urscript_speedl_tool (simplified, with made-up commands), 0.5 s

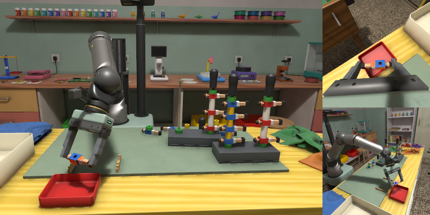R -213 298 584, -26 82 -52, -89 0 45, 88. Base. Camera 393, 0 27 96, 100 -1 0

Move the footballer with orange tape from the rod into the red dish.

speedl(in_tool([-0.016, 0.003, 0.117, 0.00, 0.00, 0.00]), a=5)
rq_move(75)
set_base([0.000, 0.000, 0.000])
